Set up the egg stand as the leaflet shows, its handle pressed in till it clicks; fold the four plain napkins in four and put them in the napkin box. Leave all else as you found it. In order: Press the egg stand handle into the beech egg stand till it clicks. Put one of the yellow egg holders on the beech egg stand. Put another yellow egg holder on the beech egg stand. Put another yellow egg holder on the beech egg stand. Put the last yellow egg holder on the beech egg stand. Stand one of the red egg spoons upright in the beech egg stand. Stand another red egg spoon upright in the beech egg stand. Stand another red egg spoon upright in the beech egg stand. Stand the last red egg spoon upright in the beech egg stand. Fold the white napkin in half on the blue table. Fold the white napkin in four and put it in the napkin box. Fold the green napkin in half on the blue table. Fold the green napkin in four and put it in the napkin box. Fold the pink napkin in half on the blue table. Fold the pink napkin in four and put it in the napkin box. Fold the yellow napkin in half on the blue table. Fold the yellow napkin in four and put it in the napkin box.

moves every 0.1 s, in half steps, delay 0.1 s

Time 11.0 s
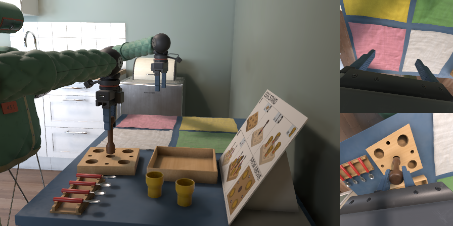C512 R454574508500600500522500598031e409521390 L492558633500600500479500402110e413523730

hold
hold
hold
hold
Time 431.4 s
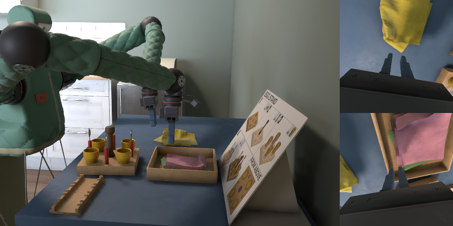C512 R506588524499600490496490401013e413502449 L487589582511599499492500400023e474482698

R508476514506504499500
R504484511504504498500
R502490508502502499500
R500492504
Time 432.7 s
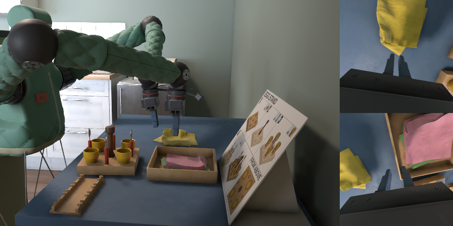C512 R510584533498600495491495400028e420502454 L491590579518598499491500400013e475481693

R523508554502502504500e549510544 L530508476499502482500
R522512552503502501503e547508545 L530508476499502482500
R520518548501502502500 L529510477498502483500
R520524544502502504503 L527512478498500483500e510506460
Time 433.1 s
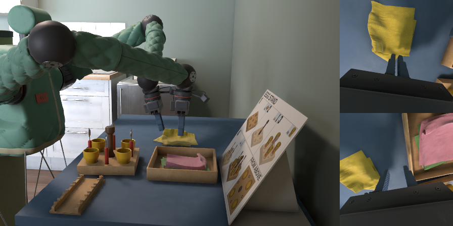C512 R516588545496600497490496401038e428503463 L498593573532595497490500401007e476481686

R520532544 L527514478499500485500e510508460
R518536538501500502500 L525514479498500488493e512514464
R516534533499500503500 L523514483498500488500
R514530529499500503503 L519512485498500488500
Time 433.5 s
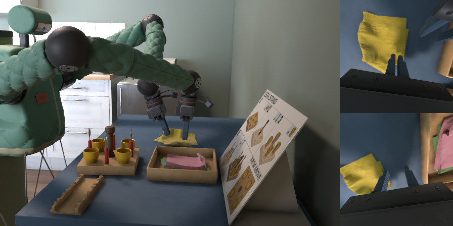C512 R520595552494600498490497401041e436507470 L503596569540592496490500400000e477481679

R510520522 L515508490500500491500
R505510513 L508504493500500496500
R501502506
hold
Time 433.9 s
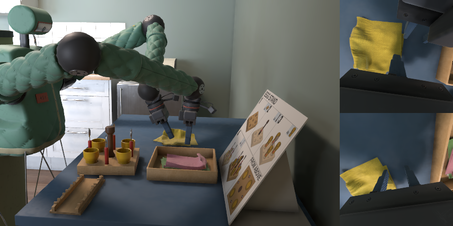C512 R522599556493600497490497401044e438509473 L507598567544589496490500401000e478482676

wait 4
L499498503
hold
hold
L497496504
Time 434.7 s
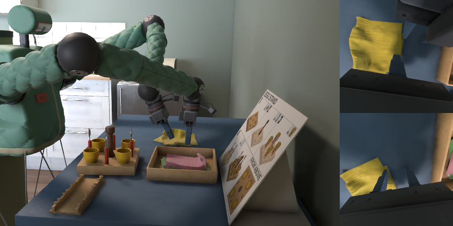C512 R522599556493600497490497401044e438509472 L507598567545589496490500401000e478482677

hold
hold
R498500501 L498500501
R498502501 L500502500
R500508500 L500506500
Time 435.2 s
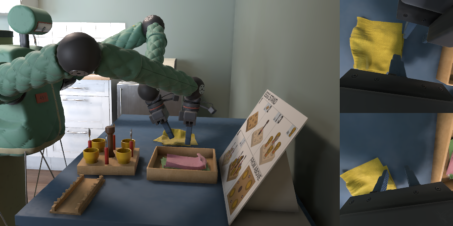C512 R522600556493600497490497401044e439509472 L506599567545589496490500401000e478482677

R501510502 L500508500499500498500
R501512502 L500510500
R500512500 L500510500
R500508500 L500508500
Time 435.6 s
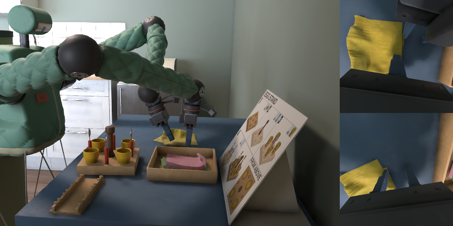C512 R523602556493600497490497401044e439511473 L507601567545589496490500401000e479484676

R498504501
hold
L498498501
hold
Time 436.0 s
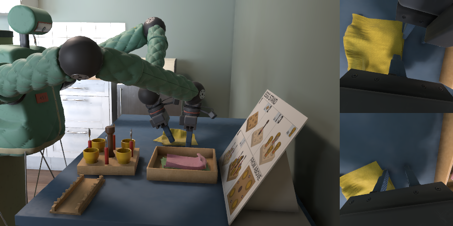C512 R523604556493600497490497401044e439511473 L507602567545589496490500401000e479484676

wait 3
R498500501
R498502501
R498504501
R498504501
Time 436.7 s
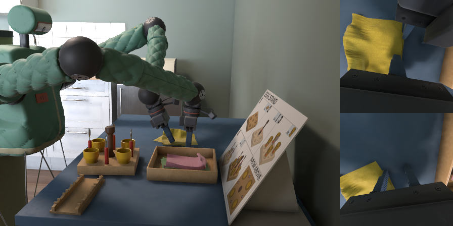C512 R523604556493600498490497401044e440512473 L507602567545589496490500401000e479484676

R498506501
hold
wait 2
L498498501
L498500501
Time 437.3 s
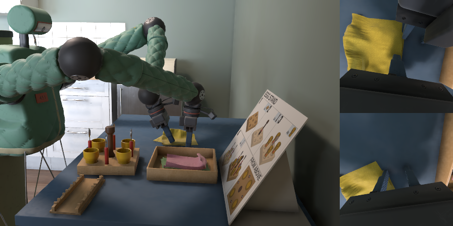C512 R523604556493600498490497401044e439512472 L507602567545589496490500401000e479485676

R498504501
L498500501
L498500501
L496500502
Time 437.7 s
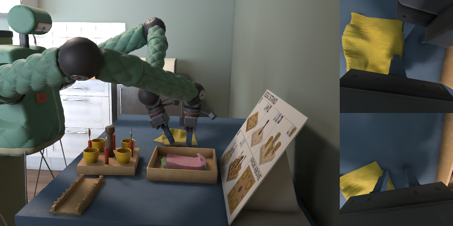C512 R523604556493600498490497401044e440512472 L507603567545589496490500401000e479485675

L495500503
L494500501
L491500500
R498504501498500501500 L489500501
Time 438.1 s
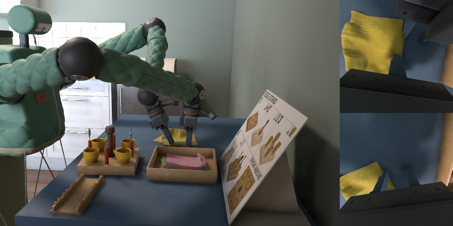C512 R523604556493600498490497401044e440512472 L506603567545589496490500401000e479485675

L488500502
L488500502
L488498502
L488500502
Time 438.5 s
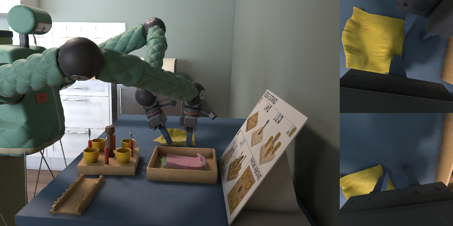C512 R523604556493600498490497401044e440512472 L504603567545589495490500401000e479485675

L488500502
L489500501
L491500500
L492500502
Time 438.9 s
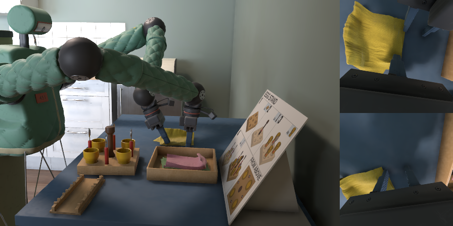C512 R523604556493600498490497401044e440512472 L502603566545589495490500401000e479485675

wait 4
L496498502
hold
L495498503
L495498503
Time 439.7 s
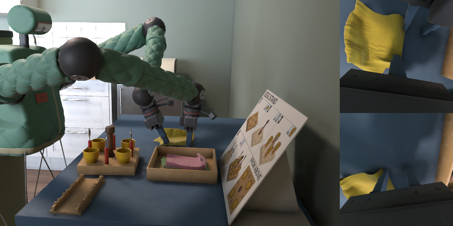C512 R523604556493600498490497401044e440512472 L501603567545589495490500401000e479485675

L494498501
hold
L495496503
L495496503
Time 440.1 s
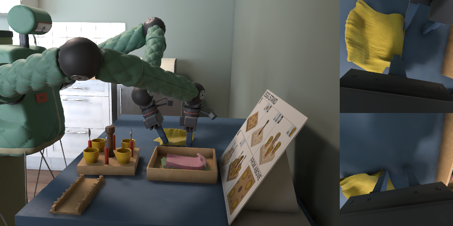C512 R523604556493600498490497401044e440512472 L501603567545589496490500401000e479485675

hold
L496498500
hold
L496496502
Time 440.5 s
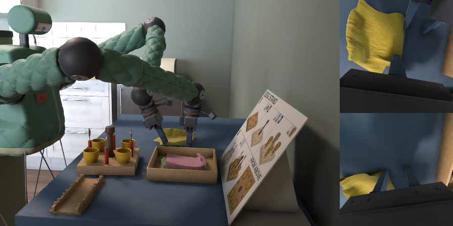C512 R523604556493600498490497401044e440512472 L500603567545589496490500401000e479485675

L496496502
hold
hold
hold
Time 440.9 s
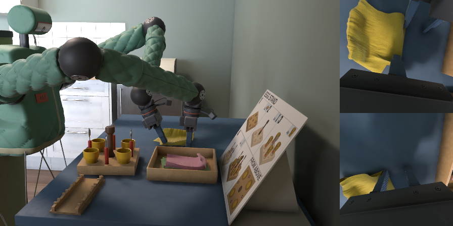C512 R523604556493600498490497401044e440512472 L499603567545589496490500401000e479484675

R498500501 L499494503
R498496501 L499490503
R498488501 L496482502
R496478502 L495476503
R496472505498500501500 L491474509499500503500
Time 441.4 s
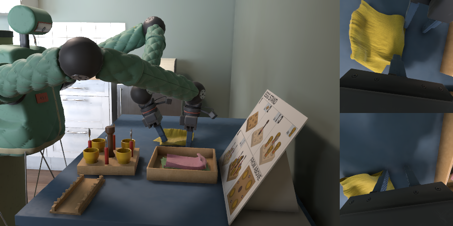C512 R523603556493600498490497401044e439511472 L499600567545589496490500401000e478483676

R498472508 L487478518500500504500e497498520
R498480517 L482488526499500507500e498500522
R499486523501500502500 L479494528500500509500
R498490529504500503500 L478496530500500509500
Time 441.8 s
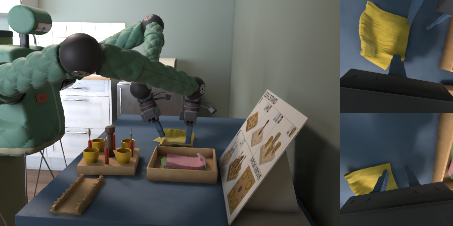C512 R522598558492600497490497401044e440509474 L496598572541591495490499400000e477481682

R497494531505500504500 L478498530500500509500
R497498531 L479502528500500509500
R498500530503500501500 L483506523501500506500
R498502526 L486514517502500504500
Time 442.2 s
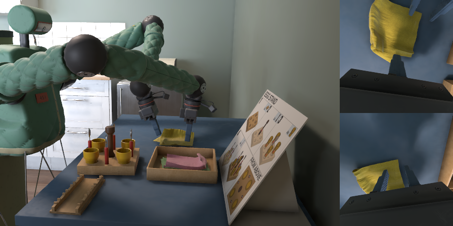C512 R522598565489599500490499401044e442510477 L492598577535593496490499401000e476482688

R498504522 L491518509
R498504517 L496516505
R497502511 L497510504
hold
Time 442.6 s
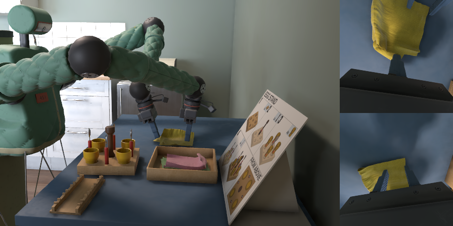C512 R522600569489599500490499401044e444511479 L491602579535594496490500401000e477484688

hold
L497496499
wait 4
R499498498
hold
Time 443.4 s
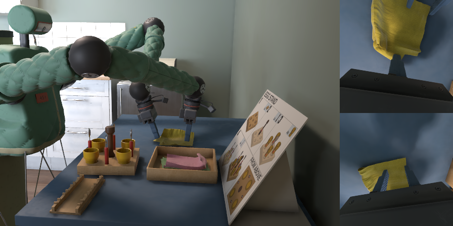C512 R522600569490599500490499401044e444511479 L491602579535594496490500401000e477484688

hold
hold
R496500502
R496502502
R494506501 L497500499501500502500e505508493
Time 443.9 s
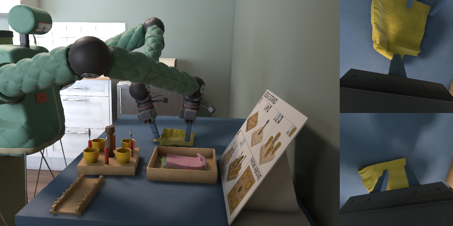C512 R522600569490599500490499401044e444511479 L491602579534594496490500401000e477484688

R494508501 Le505508493
R494510501 L497500499
R492508502 L498500501
R494506501 L498500501
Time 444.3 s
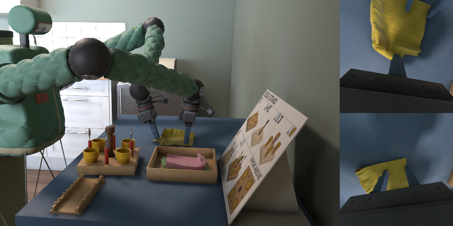C512 R521603569490599500490499401044e444512479 L491603579534594497490500401000e477484687

R496502500
L497498499
hold
R498498501
hold
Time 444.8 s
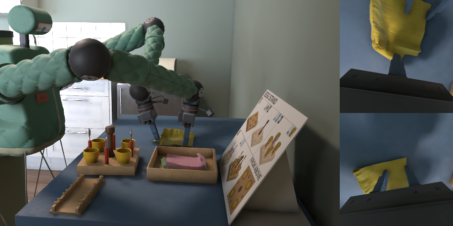C512 R521604569490599500490499401044e444513479 L491603579534594497490500401000e477484687

hold
R498500501 L500500500
R496502502 L500502500
R496504502 L500502500
R497504499 L500502500
R497506499 L500502500
